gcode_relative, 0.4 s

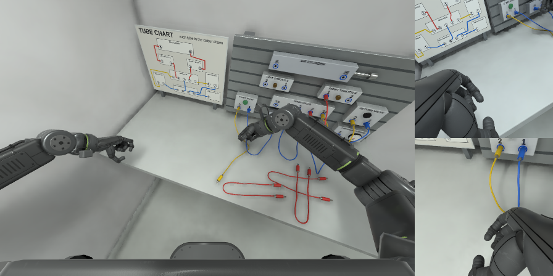R 519 -125 114, -27 76 -59, 78 -18 -59, 15, tips 14 20 91, 14 58 91, 5 37 63, -9 34 55, -18 33 50. L 436 291 121, -15 -34 -93, -92 40 0, 14, tips 14 -21 90, 14 -59 91, 5 -37 62, -8 -34 56, -18 -33 51. Base. Head 0 52. Camera 129 1 613, 62 0 -78, 0 -100 0

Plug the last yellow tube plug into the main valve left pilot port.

T1 G91 G1 X-40.6 Y19.4 Z-18.2 A-3.0 B-14.4 C29.0 S14.7
T2 G91 G1 X0.0 Y0.0 Z0.0 A0.0 B0.0 C0.0 S14.4
